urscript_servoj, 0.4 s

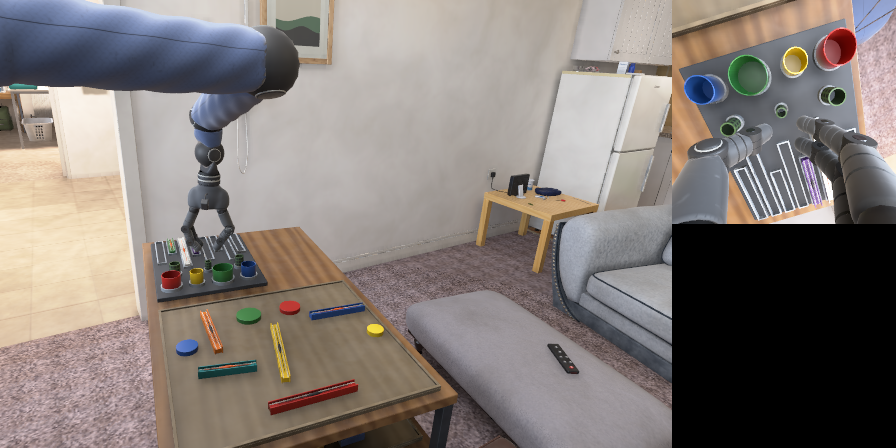R joints 89 21 -110 87 -69 4 32, 803 -48 96, -5 5 -100, -55 83 7, 30, tips 0 -27 177, 15 26 178, -15 26 179. Torso joints 798. Base. Camera -41 -923 616, 82 45 -35, 49 -87 5
servoj([1.5577, 0.3742, -1.9144, 1.5098, -1.1991, 0.0652, 0.5536])
rq_move(205)
set_thumb([0.000, -0.027, 0.177])
set_index([0.015, 0.026, 0.178])
set_middle([-0.015, 0.026, 0.179])
set_torso([0.798])
set_base([0.000, 0.000, 0.0000])

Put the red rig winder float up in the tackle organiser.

servoj([1.5502, 0.5488, -1.9072, 1.6844, -1.2139, -0.0022, 0.7457])
set_index([0.015, 0.025, 0.178])
set_torso([0.800])
set_base([0.000, 0.000, -0.0002])
